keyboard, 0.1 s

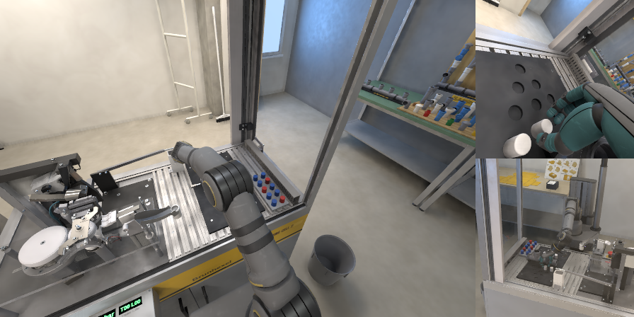R -119 589 601, 5 100 2, 64 -5 77, 25, tips 13 21 104, 18 58 105, 3 58 105. Base. Camera 619, 0 65 76, 100 0 0

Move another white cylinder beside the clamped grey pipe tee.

> d1 r21 s1 q1 index 0 1 0
